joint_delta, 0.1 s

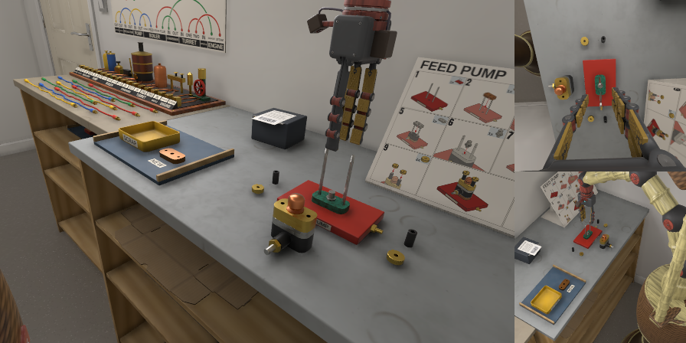R joints -4 27 22 77 0 53 74, 690 46 1019, 0 -1 -100, 94 34 0, 49. Torso joints 267. Camera 312 -327 1194, 45 77 -45, 88 -48 6

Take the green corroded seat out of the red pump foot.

R502511509500500481497500
